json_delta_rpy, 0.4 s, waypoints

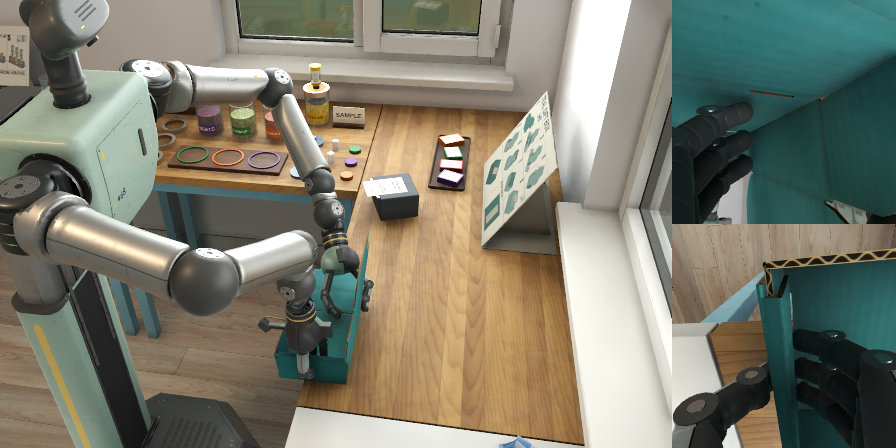R 494 -110 833, 8 -6 -99, 0 100 -6, 4, tips 0 -8 142, 23 14 144, 0 14 144, -23 14 144. L 548 84 838, 33 -74 -59, 93 36 6, 46, tips 0 33 145, 23 -31 147, 0 -31 146, -23 -31 146. Base. Camera 742 -1016 1913, -16 79 -60, 98 17 -3

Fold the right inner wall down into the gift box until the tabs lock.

{"right": {"position": {"x": 1.8, "y": 2.0, "z": 3.9}, "rotation": {"roll": 12.3, "pitch": -0.5, "yaw": 1.3}, "grip": 0.00, "thumb": {"thumb_x": 0.0, "thumb_y": 24.9, "thumb_z": -14.7}, "index": {"index_x": 0.0, "index_y": -9.5, "index_z": -3.6}, "middle": {"middle_x": 0.0, "middle_y": -9.5, "middle_z": -3.6}, "ring": {"ring_x": 0.0, "ring_y": -9.5, "ring_z": -3.3}}, "left": {"position": {"x": -2.9, "y": 0.3, "z": -17.5}, "rotation": {"roll": 0.6, "pitch": -0.7, "yaw": 0.5}, "grip": 0.36, "thumb": {"thumb_x": 0.0, "thumb_y": -2.1, "thumb_z": -0.1}, "index": {"index_x": 0.0, "index_y": -8.3, "index_z": 3.4}, "middle": {"middle_x": 0.0, "middle_y": -0.3, "middle_z": 0.1}, "ring": {"ring_x": 0.0, "ring_y": -0.3, "ring_z": 0.1}}, "base": {"forward": 0.0, "left": -0.1, "turn_left": 0.0}}
